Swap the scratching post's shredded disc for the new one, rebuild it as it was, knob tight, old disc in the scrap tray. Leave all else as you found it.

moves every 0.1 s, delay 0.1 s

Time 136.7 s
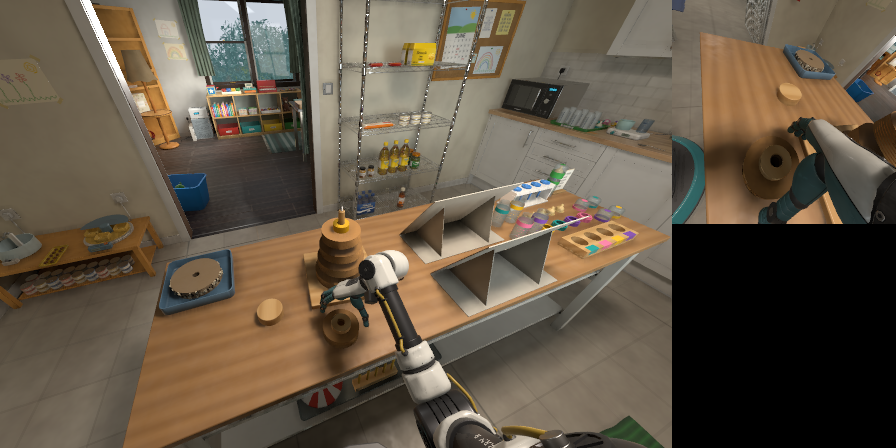C537 R504659349498598481406505535096t515486620i521614618m504617617r488619614l472616593e547631279 E480536

R491508490517481500500t500490496i500503499m500501501
R495505493511488500500
R498502497505495500500
hold
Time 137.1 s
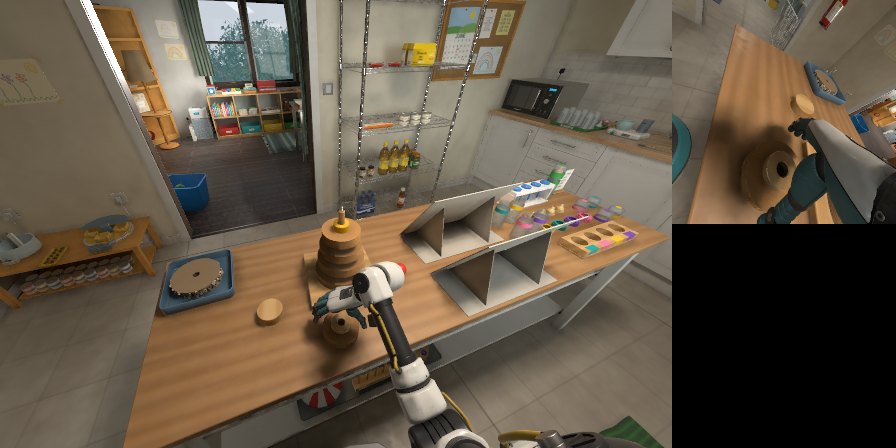C537 R501662347500600500401500515096t515477617i521618617m504618618r488619614l472616593e543634273 E480536

hold
R499498499
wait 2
R500508499t500500501i500499501r500499501l500499501
R500517499500499500500t500502502i500497502m500497502r500497502l500497503
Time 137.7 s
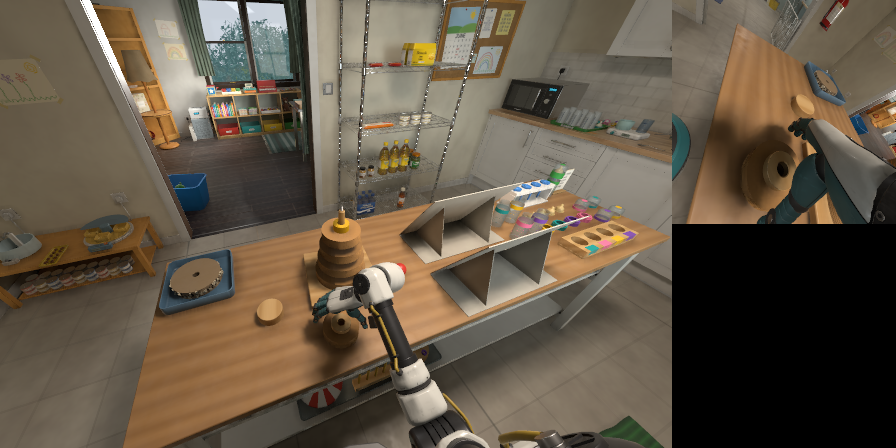C537 R501662347499600500401499515096t515476616i521618617m504618618r488619614l472616593e543634272 E480536

R500525499t500503502i500499501m500499501
R499524499t500507503i500497501m500497501
R499516499500500499500t500502500i500499500m500499500
Rt500503501i500497502m500498501
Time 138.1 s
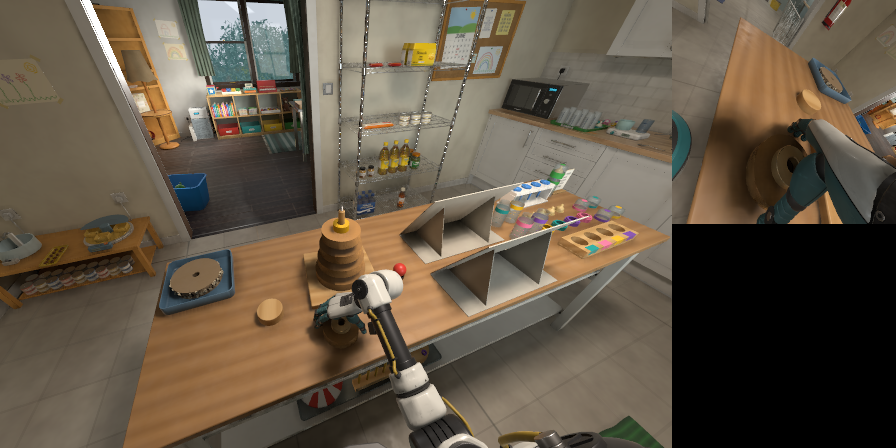C537 R501670347499600500401499514096t515479618i521615618m504616620r488616616l472613596e543634271 E480536

Rt500506502i500496502m500497501
Rt500498500i500497502m500496503r500496503l500496503
R500499499t500501501i500496503m500496503
Rt500500501i500498502m500496503r500495503l500496503
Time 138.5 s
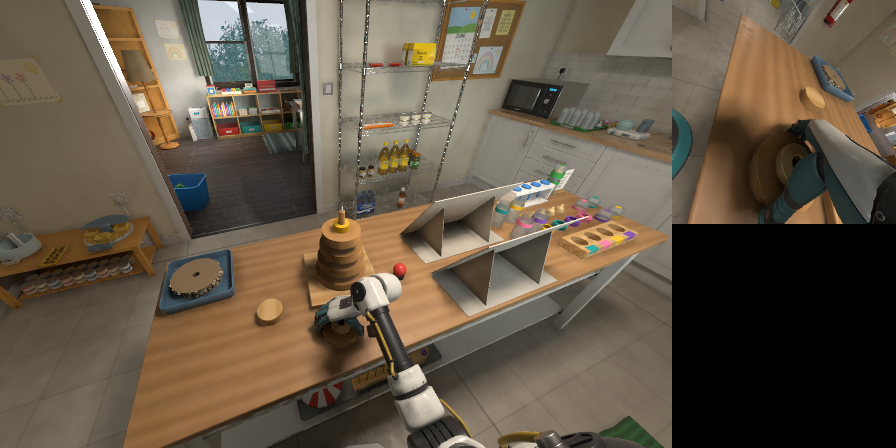C537 R501672347500600500401500514096t515484620i521611620m504613621r488615617l472612597e542635271 E480536

Rt500504503i500495503m500495503r500494503l500493505
Rt500504502i500498501m500495502r500495503
Rt501500500m500495501r500495502
Rm500495500r499495501l500498501
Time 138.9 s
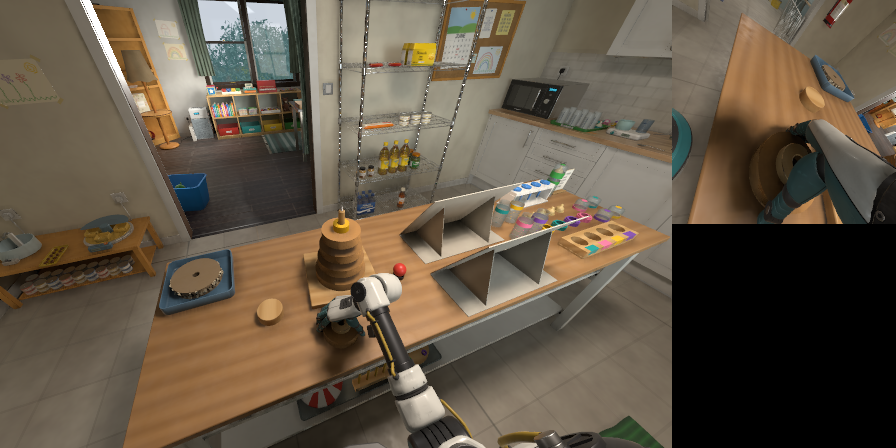C537 R501671347500600500401500514096t514480620i521612622m504607625r488608621l472604602e543635271 E480536

Rm500495500r499495500
Rt500502500m500494500r500496500
Rt500505502i500496502m500499501r500496500l500504498
Rt499510503i500494502m500499500
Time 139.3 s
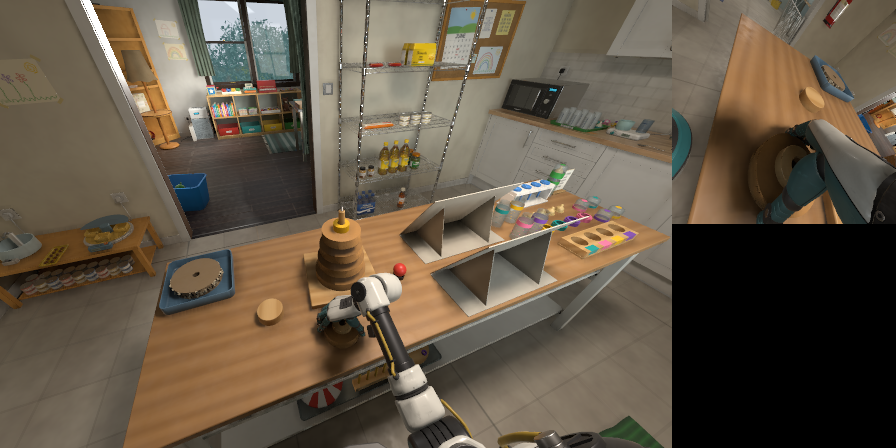C537 R501671347500600500401500514096t516481620i521608623m504602625r487602622l472602603e543635271 E480536

Rt499515505i500492503m500497501
Rt500517505i500491503m500494501r500499500l500499500
Rt500514503i500490503m500493501r500497500
R499498499l501500500
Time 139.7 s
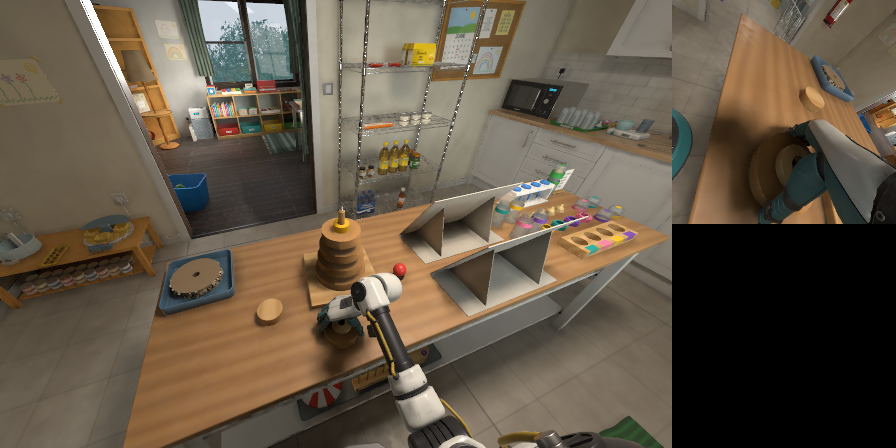C537 R502671347500600500401500514096t515484621i521608623m504603625r487600622l472604602e543635271 E480536

R499491499t500513503l500503498
R498482499m500492500r500496501
R499475500t498510502l500498501
R499474500l500498501
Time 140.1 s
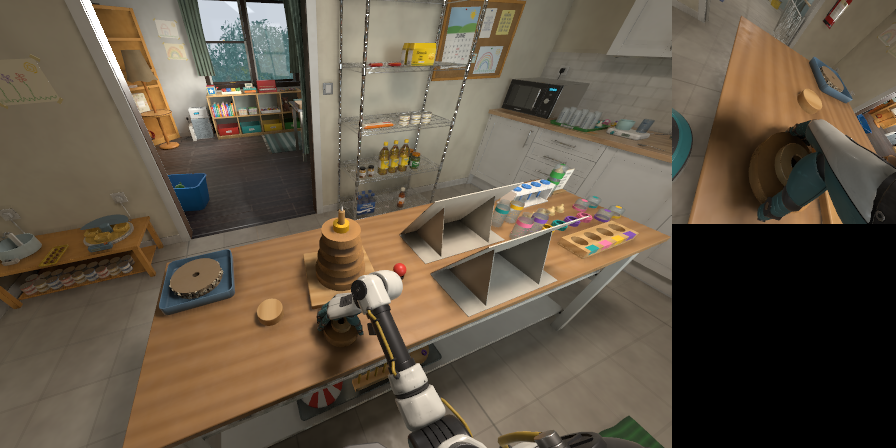C537 R501668347500600500401500514096t517487622i521607624m504604625r487601621l472604602e543634271 E480536

R499482500t497510502r501496501l500498501
Rl499498501
Rl499498501
hold
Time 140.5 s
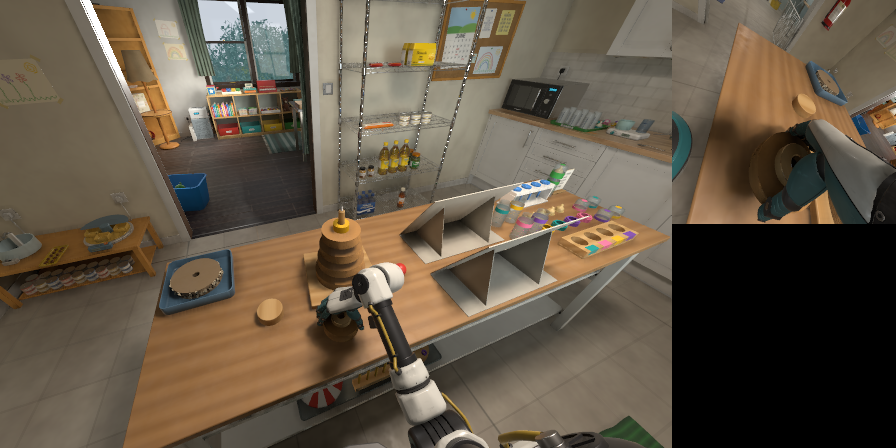C537 R501662347500600500401500514096t516487622i521607624m504604625r488601622l473598606e543634272 E480536

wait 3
Rt496509502m501491501l500503499
hold
hold
R495489505500502500500
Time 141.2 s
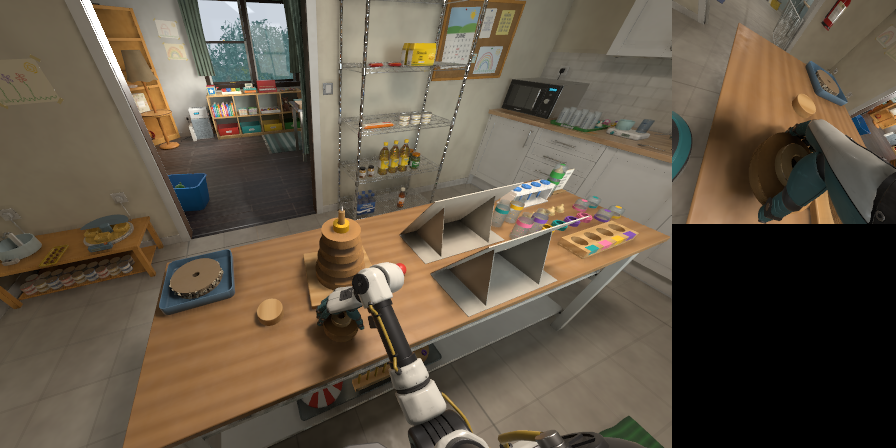C537 R501662347500600500401500514096t515486622i521607624m504603625r488601622l472598606e543634272 E480536

R490478511500504500500
R483465518500506500500t499510503m500493501l500501500
R480458521500507500500
R477452524500507500500t500511503i499493503
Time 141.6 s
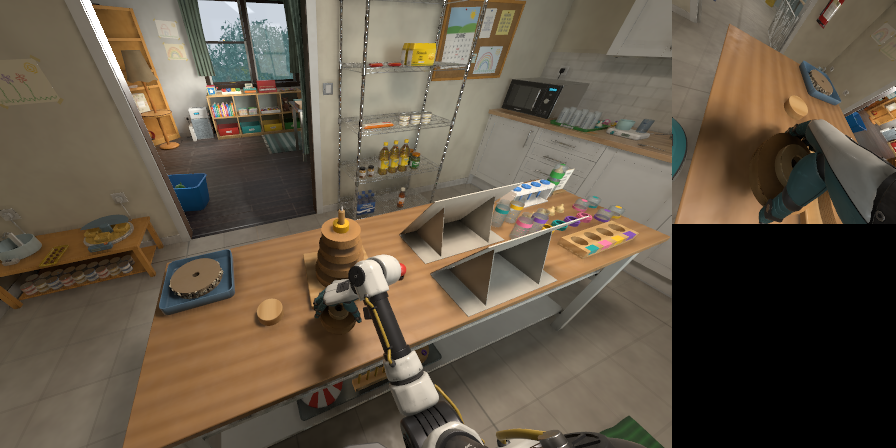C537 R498656351500600500402500518096t514485622i521606624m505603625r488600622l472599605e539633277 E480536

R477451524500508500500t501513503i499494502r500498500
R477450524501508500500
R478450525501509500500
R478450526501509500500
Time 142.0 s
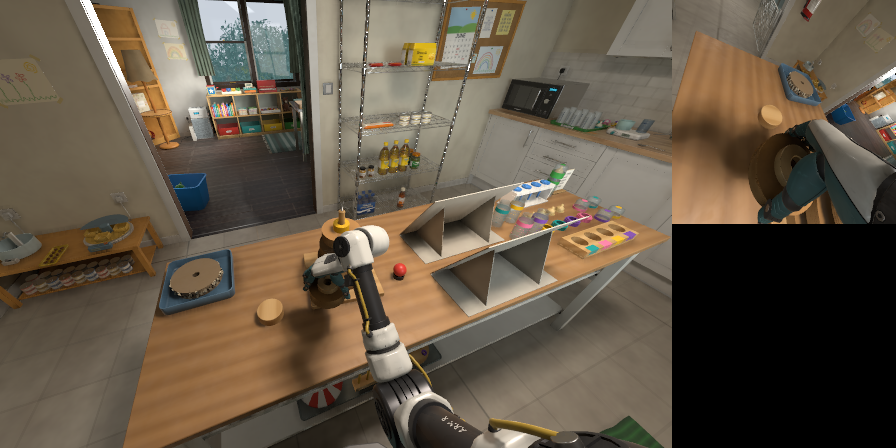C537 R490639360500600500404500528096t516485622i521607624m504602626r488600622l473598606e527626287 E480536

R479451526500509500500t498509502i499490503r500496501
R481450526500509500500
R483449527500510500500
R488448528501510500500r500498500
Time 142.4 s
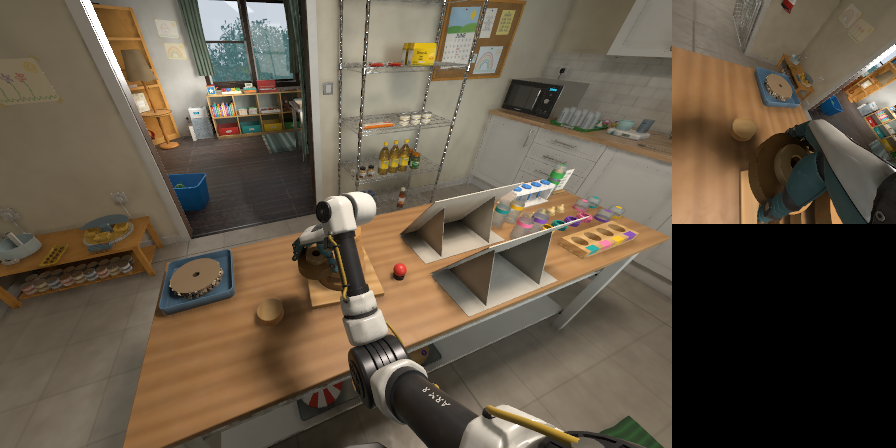C537 R483621370500600500408500539096t516486622i521608623m504603626r487599622l473598606e517615299 E480536

R493449528501509500500
R502449529501508500500
R511451529501507500500
R523456530501505500500
